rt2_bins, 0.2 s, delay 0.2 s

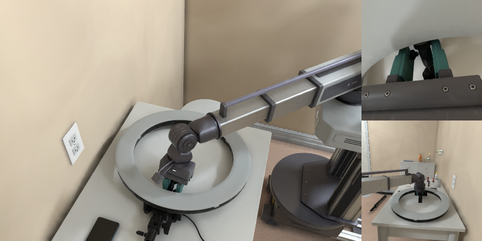R 566 572 802, 6 35 -93, 99 -12 2, 31. Camera 379 1099 1680, 21 -67 -72, -95 -30 1

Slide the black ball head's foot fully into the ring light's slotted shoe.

0 128 128 125 128 128 128 255
